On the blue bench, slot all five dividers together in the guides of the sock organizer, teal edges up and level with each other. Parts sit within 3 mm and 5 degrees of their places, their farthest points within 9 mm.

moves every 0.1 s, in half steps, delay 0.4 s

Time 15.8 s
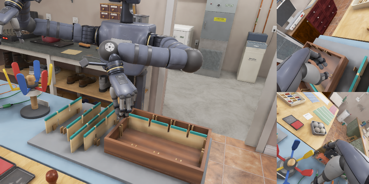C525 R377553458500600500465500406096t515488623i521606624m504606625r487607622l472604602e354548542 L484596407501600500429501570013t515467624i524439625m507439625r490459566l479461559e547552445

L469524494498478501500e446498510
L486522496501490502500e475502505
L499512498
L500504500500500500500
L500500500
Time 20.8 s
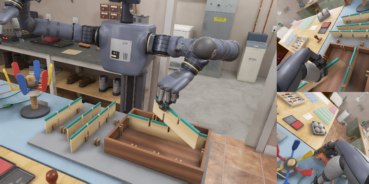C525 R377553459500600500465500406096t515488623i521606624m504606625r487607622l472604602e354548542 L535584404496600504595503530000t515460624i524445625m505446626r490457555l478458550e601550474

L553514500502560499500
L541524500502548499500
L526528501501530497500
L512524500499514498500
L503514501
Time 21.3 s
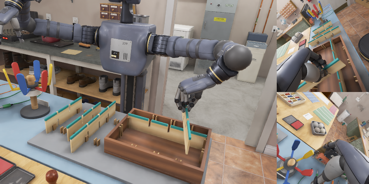C525 R377553458500600500465500406096t515488623i521606624m504606625r487607622l472604602e354548542 L549585404497600506597504475000t514460624i524445625m504446626r490457555l478458550e593549466

hold
hold
L498500501504504500500
L500500500507508501500
L500502500
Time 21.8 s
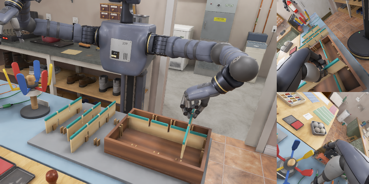C525 R377553458500600500465500406096t515488623i521606624m504606625r487607622l472604602e355548542 L553590404499600506592504462000t514460624i524445625m504446626r490457555l478458550e591550464

L500504500i497511495m501512494
L500506500502500499500
L500506500
L499508498502500499500m499510495
L498508497502500499500
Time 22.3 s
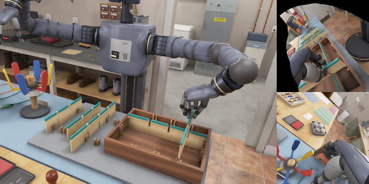C525 R377553458500600500465500406096t515488623i521606624m504606625r487607622l472604602e355548542 L553590404499600509591505458000t514460624i523445625m505446626r490457555l478458550e589551462

L499504498502500499500
hold
hold
hold
L501504502493498504500
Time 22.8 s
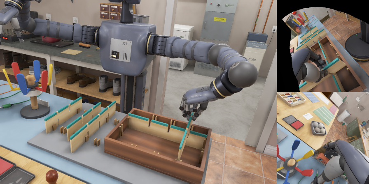C525 R377553458500600500465500406096t515488623i521606624m504606625r487607622l472604602e355548542 L553592404499599511591505459000t514461624i522445625m507446626r490457555l478458550e587551461

L502508503486498508500
L504510507483498507500
L504510507485500506500
L501512506487500505500
L501514506490500506500
L503518505491500505500
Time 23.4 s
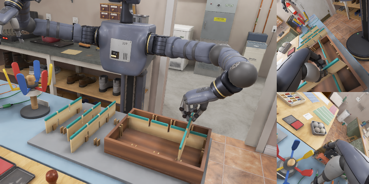C525 R377553458500600500465500406096t515488623i521606624m504606625r487607622l472604602e354548542 L553593404496600504591505459000t514460624i522446625m507446626r490457555l478458550e592552465

L503520505495500503500
L502514503
L501506502498500501500i499510496m499511494
hold
L500500500
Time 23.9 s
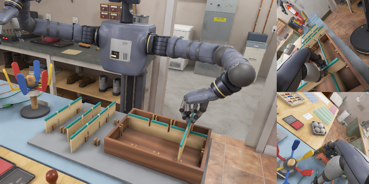C525 R377553459500600500465500406096t515488623i521606624m504606625r487607622l472604602e355548542 L553597406492600495591505459000t514460624i522446625m507446626r490457555l478458550e598555469

hold
L500506500
L499512498502500499500
L499518498
L499522498501500497500e497496499
L500522500501500497500
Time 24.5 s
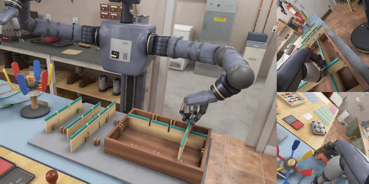C525 R377553459500600500465500406096t515488623i521606624m504606625r487607622l472604602e354548542 L553598406491599494591505459000t514461624i523446625m508446626r490457555l478458550e598555470

L499514498t501484494i499508497m498508496
L500508500502500499500t500494498i500503499m499503499
L500502500t500501500i500499500m500499500
Lt500502500i499498500m501498500
Lt500503500i500497500m501497500
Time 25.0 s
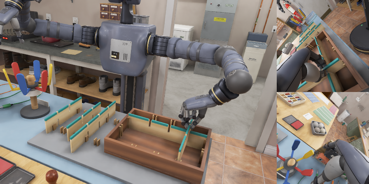C525 R377553459500600500465500406096t515488623i521606624m504606625r487607622l472604602e355548542 L553603406493600495591504459000t515461624i523446625m507446626r490457555l478458550e597555469

Lt500504500i500496500m501496500
Lt500505499i500495500m500495499r500502504l500502504
Li500498500m499496499l500501503
Lt500501500i500499500m499498500r500502507l501502506
Lm499500500r500501504l501501503
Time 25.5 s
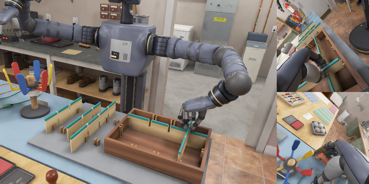C525 R377553458500600500465500406096t515488623i521606624m504606625r487607622l472604602e355548542 L553603406493600496591504459007t514464625i523442625m508442626r490457555l478458550e597555469

L500498500l500500502
L500488500r500500502l500500502
L500476500499498498500
L502470499500498491500r500500502
L502472496501498481500r500500502l500500502
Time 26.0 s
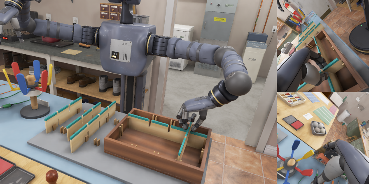C525 R377553458500600500465500406096t515488623i521606624m504606625r487607622l472604602e355548542 L553603406493600496591504459013t514467624i523440625m507439625r490459562l479461556e597555469

L503482494501498477500
L506496490499496478500
L507510492498498485500
L505520497r500501501l501500500
L503526501
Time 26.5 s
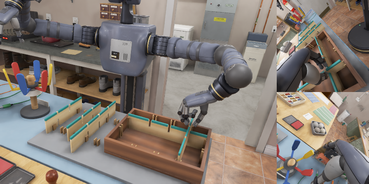C525 R377553459500600500465500406096t515488623i521606624m504606625r487607622l472604602e355548542 L554597405502600496592496460013t514467624i523440625m507439625r490459565l478461559e596552468

L500526500
L499526498
L500526500i501498501
L500522500
L502522499
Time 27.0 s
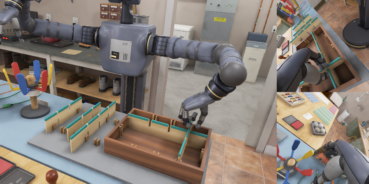C525 R377553459500600500465500406096t515488623i521606624m504606625r487607622l472604602e355548542 L555601404511599495591488461012t514467624i523440625m507439625r490460566l479461559e595553467

L505522497i501494502m500498501
Li501492503m500496502
Li502491503
Li502490504
L507520496i502489504m500495503
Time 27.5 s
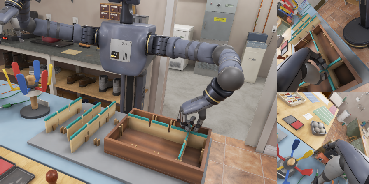C525 R377553459500600500465500406096t515488623i521606624m504606625r487607622l472604602e355548542 L555604404510599494591488461009t514467624i523444623m506442624r490460566l479461559e595554467

L507510496i502488504m500494503
L503496498i502487503
L484476504502500499500
L458456515e497480499
L420456529501500502500i499505499m500502499e495476498
L390472542502500503500i499507498m500503498
L377490547503500505500i499507498
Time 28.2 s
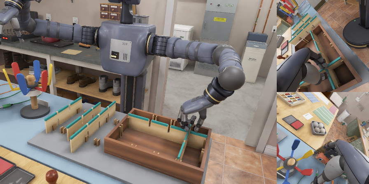C525 R377553458500600500465500406096t515488623i521606624m504606625r487607622l472604602e355548542 L554602404511599495591488461018t514467624i525432627m506436627r490460566l479461559e595553467

L376498545
L376500545503500505500e470492476
L376498545501500506500e464488472
L375498548501498506500e457490469
L375500548501498506500e452492468
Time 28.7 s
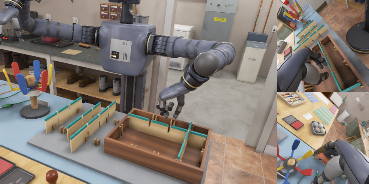C525 R377553459500600500465500406096t515488623i521606624m504606625r487607622l472604602e355548542 L530595413509600496592491461013t514467624i524438625m506439625r490460566l479461559e591550464

L376500545503500505500e445488467
L376500545503500505500e435484466
L376502545501500506500e428486467
L381502545501500506500e425492469
L397510538e430500473
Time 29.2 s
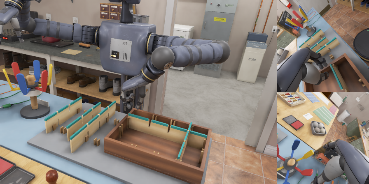C525 R377553459500600500465500406096t515488623i521606624m504606625r487607622l472604602e354548542 L493595427504600498592495461013t514467624i524439625m506439625r490460566l479461559e579547456

L418518530500500504500e443500481
L450524517
L479524507
L494514501
L500506500501500502500
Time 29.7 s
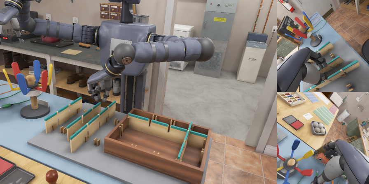C525 R377553459500600500465500406096t515488623i521606624m504606625r487607622l472604602e354548542 L466597437501600500592499461013t514467624i524439625m506439625r490460566l479461559e560545448

hold
hold
L501508502
L503520501
L502530499
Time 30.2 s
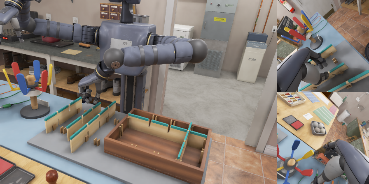C525 R377553458500600500465500406096t515488623i521606624m504606625r487607622l472604602e355548542 L461601438500600500592500461013t514467624i524439625m506439625r490460566l479461559e558546447

L500534500
L500532500
L500526500t501496500i500503500m500504500
L501516502t501495500i500504500
L501508502t500495500i500504500m500505500
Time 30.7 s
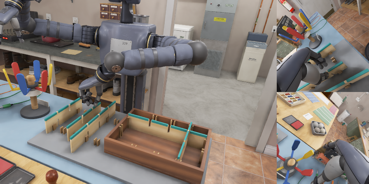C525 R377553458500600500465500406096t515488623i521606624m504606625r487607622l472604602e354548542 L461605438500600500592500461013t514467624i524439625m506439625r490460566l479461559e558549447

Lt500495500i500505500m500505500
Lt500495500i500505500m500505500
L500500500t500500499i500505500m500500499
Lt501492497i499503499m500503498r500500499
L500500500t502483493i498505497m499506496r500500497l500500497
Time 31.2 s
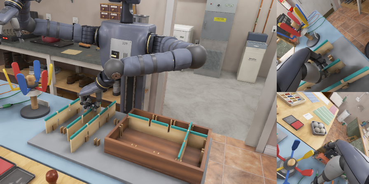C525 R377553458500600500465500406096t515488623i521606624m504606625r487607622l472604602e354548542 L461610439500600500592500461004t515462625i524443625m506443625r490460566l479461559e558551447

L500490500t503476491i497508496m499509496
L500474500t502478491i498509496m499509496r500500497e499480503
L500450500t502480492r500500497l501500498
L500428500i498510496m500510495r500500497l501499498
L504410500r500500497l501499498
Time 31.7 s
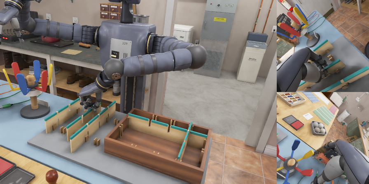C525 R377553458500600500465500406096t515488623i521606624m504606625r487607622l472604602e354548542 L461610439500600500592500461000t515460624i523445625m506445625r490460564l479461557e558551447

L514406497r500500497l500500498e510460510
L544424484e531472514
L576450473502500499500r500499497l500500498e555492520
L607476465504500500500e575508527
L620490460e580514531
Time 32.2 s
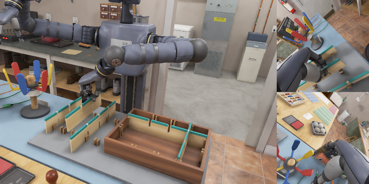C525 R377553458500600500465500406096t515488623i521606624m504606625r487607622l472604602e355548542 L462593438500600500592500461000t515460624i523445625m507445625r491460560l479460554e559542449

L623498458504500500500r499499499l500499499e576520533
L621500459504500500500e567520533
L619502458504500500500e557518532
L615506460t502481492m498511495r500498499l500499499e545516527
L598514465502500499500e536516523
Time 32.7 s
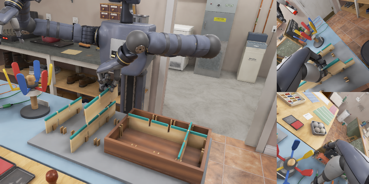C525 R377553458500600500465500406096t515488623i521606624m504606625r487607622l472604602e354548542 L486583430499600502592501461000t515460624i523445625m507445625r491459557l479460552e577544456

L576522473502500499500e526516517
L546526483e515512510
L519524494
L503514498
hold
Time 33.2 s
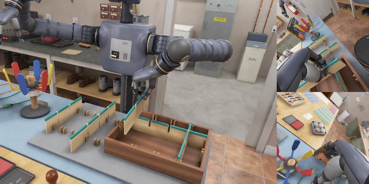C525 R377553458500600500465500406096t515488623i521606624m504606625r487607622l472604602e354548542 L515585420498600505592503461000t515460624i523445625m505445625r490457556l478458551e589549463

hold
hold
L501500502503502501500
L500502500504504502500
L500504500504506502500
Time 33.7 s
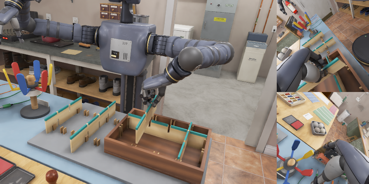C525 R377553458500600500465500406096t515488623i521606624m504606625r487607622l472604602e354548542 L519589419499600505592503461000t515460624i523445625m505445625r490457556l478458551e590550463

L500504500504506502500
L500504500
L500504500
L500506500
L499506498502500499500
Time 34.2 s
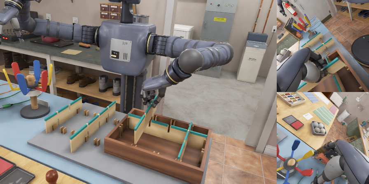C525 R377553458500600500465500406096t515488623i521606624m504606625r487607622l472604602e354548542 L520590419498600508591506458000t515460624i523445625m505445625r490457556l478458551e589550462

L499508498503500498500
L499508498t501481492
hold
hold
hold
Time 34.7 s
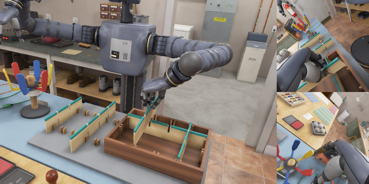C525 R377553458500600500465500406096t515488623i521606624m504606625r487607622l472604602e354548542 L519592418498599510590506458000t515460624i523445625m505445625r490457556l478458551e588551462

hold
L500502500497500502500
L499506503491500505500
L501510506490500506500
L504510507488500507500
L503512505487500505500
L503514505489500504500
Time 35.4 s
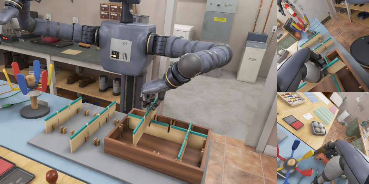C525 R377553458500600500465500406096t515488623i521606624m504606625r487607622l472604602e354548542 L519593418497600509590506458000t514460624i523445625m505445625r490457556l478458551e589552462

L503518505491500505500
L503520505495500503500
L502514503t500482493m501511494
L500506500
hold
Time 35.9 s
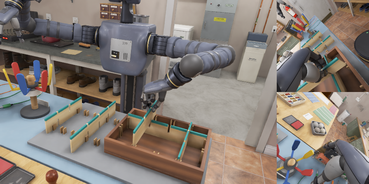C525 R377553459500600500465500406096t515488623i521606624m504606625r487607622l472604602e354548542 L520596420492600497590506457000t514460624i523445625m505445625r490457556l478458551e595554466

hold
L500506500
L500512500
L499518498502498499500
L499522498
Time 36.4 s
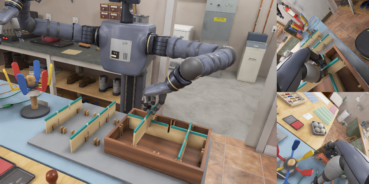C525 R377553459500600500465500406096t515488623i521606624m504606625r487607622l472604602e354548542 L520598420492600496590506457000t515460624i523445625m508446625r490457556l478458551e595554467

L500520500501500497500
L500514500t500486495i499507497m498507496
Lt500495499i500502499m499503499
Lt500501500i500499500m500499500
Lt500502500i500498500m501498500
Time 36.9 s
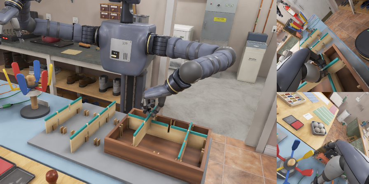C525 R377553458500600500465500406096t515488623i521606624m504606625r487607622l472604602e354548542 L520602420493600497590506458000t515460624i523445625m508446625r490457556l478458551e595556467

Lt500503500i500497500m501497500
Lt500504500i500496500m501496500
Lt500504500m500496500r500500503l500502504
Lm499497500r500501504l500501503
Lr500502507l501502506
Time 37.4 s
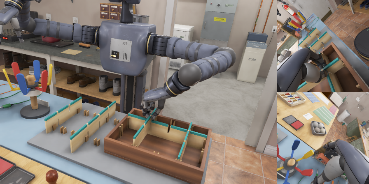C525 R377553458500600500465500406096t515488623i521606624m504606625r487607622l472604602e354548542 L520603420493600497590505458004t515463625i524443625m508444625r490457556l478458551e595556467

Lm499499500l500500503
L500498500m499500500r500500503l500500503
L500488500r500500502l500500502
L500476500502500499500r500500502e496488498
L502470499500498491500e493478495
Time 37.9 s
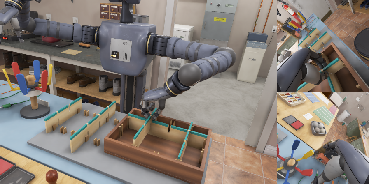C525 R377553458500600500465500406096t515488623i521606624m504606625r487607622l472604602e354548542 L520603420493600497590505458012t515467624i524440625m507439625r490459563l479460556e595556467

L501470497498496480500l500500501
L503480494497494474500r500501501
L507494489496494477500l501501501
L507510492497496486500
L505522497
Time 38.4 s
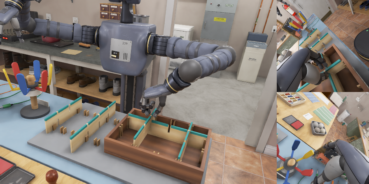C525 R377553458500600500465500406096t515488623i521606624m504606625r487607622l472604602e354548542 L520598420497600497591501458012t515467625i524440625m506439625r490459565l478460558e593552466

L503526501
L500526500
L500528500
L500528500i500499500
L502522499
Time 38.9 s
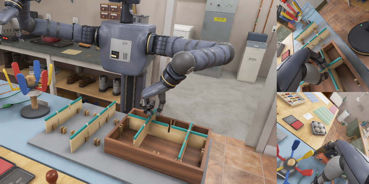C525 R377553458500600500465500406096t515488623i521606624m504606625r487607622l472604602e354548542 L522599418511599495592488462012t515467625i524440625m506439625r490460566l479461559e591551464

L503522498
L505522497i501496502m500498501
Li501494503m500497502
Lm500496502
L507522496i501492503
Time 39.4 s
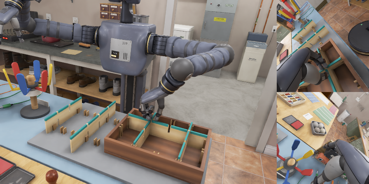C525 R377553459500600500465500406096t515488623i521606624m504606625r487607622l472604602e354548542 L521604418510599495592488462010t515467625i523443623m506441624r490460566l479461559e591553464

L507520496i502491503m501495502
L507512496i502490503
L504498495
L487478498502502499500i502490503m500496502
L463458503e478476485
L426454507501500502500i500501500m500501500e459470473
L396468511502500503500i499506498m500503499
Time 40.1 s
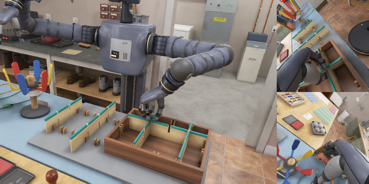C525 R377553459500600500465500406096t515488623i521606624m504606625r487607622l472604602e354548542 L521603418510599495592488462012t515467625i523441625m507439625r490460566l479461559e592553464

L380488511502500503500
L374498509500500504500
L374500509501500506500e417492460
L375498511501500506500e413490464
L374500514501500506500e409490469
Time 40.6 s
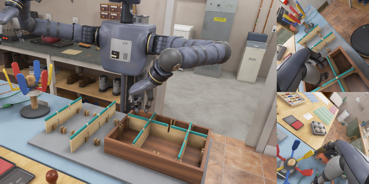C525 R377553459500600500465500406096t515488623i521606624m504606625r487607622l472604602e355548542 L501595420509600497592490461014t515467625i524438626m507439626r490460566l479461559e580548456

L373500512e406494475
L375500511502498503500e399500479
L377500510501498506500e397504485
L379502509501500506500e398504494
L383502509501500506500e396508499
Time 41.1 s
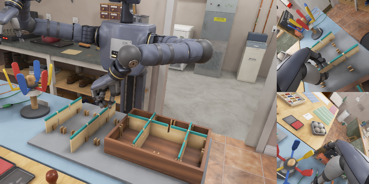C525 R377553459500600500465500406096t515488623i521606624m504606625r487607622l472604602e354548542 L471595422505600498592495461013t515467625i524439625m507439626r490460566l479461559e555546447

L400512511e408512504
L422520508500500504500
L454524503
L479522500
hold
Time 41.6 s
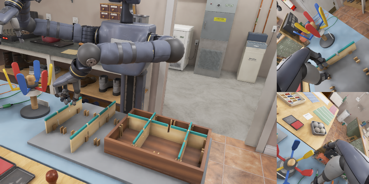C525 R377553459500600500465500406096t515488623i521606624m504606625r487607622l472604602e354548542 L436596425501600500592499461013t515467625i524439625m507439626r490460566l479461559e528547446

L501504502
hold
hold
L502510499
L500520500
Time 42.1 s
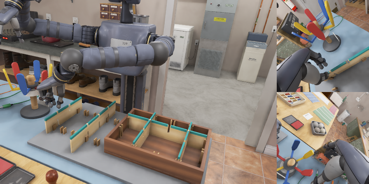C525 R377553458500600500465500406096t515488623i521606624m504606625r487607622l472604602e355548542 L429600426500600500592500461013t515467625i524439625m507439626r490460566l479461559e522551446

L500530500
L500532500
L501530502
L501524502t500496500i500504500m500505500
L500516500t500495500i500505500m500506500
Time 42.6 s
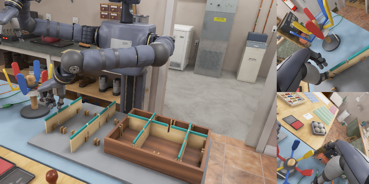C525 R377553458500600500465500406096t515488623i521606624m504606625r487607622l472604602e354548542 L429604426500600500592500461013t515467625i524439625m507439626r490460566l479461559e522553446

L500510500t500495500i500505500m500506500
Lt500495500i500506500m500506500
Lt500498500i500505500m500501500
Lm500502499
Lt501490496i498503498m499505497r500500499l500500499
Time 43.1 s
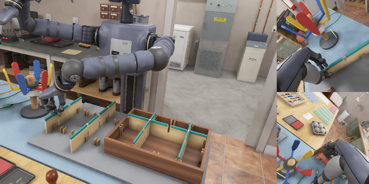C525 R377553458500600500465500406096t515488623i521606624m504606625r487607622l472604602e354548542 L429610426500600500592500461005t515463625i524443625m507444626r490460566l479461559e522556446

L502498499t502481493i498506497m499509496r500500497l500500498
L502488499t503476490i497509495m499511494l501500497e500488500
L500474500t503478491r500500497e498480501
L500450500i498510496m499512494r500500497l501499497e499470503
L501428502r500500497e500462504
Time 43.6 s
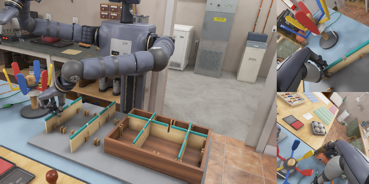C525 R377553458500600500465500406096t515488623i521606624m504606625r487607622l472604602e355548542 L429610426500600500592500461001t515462624i524446625m506446626r490460565l479461559e522556446

L503406501500498500500r500500497l500500498e501450506
L509406500500492500500t502479491r500500497l500500498
L532424496500474500500
L555452492500456500500
L573476491500442500500r499499498l500499498e605450507
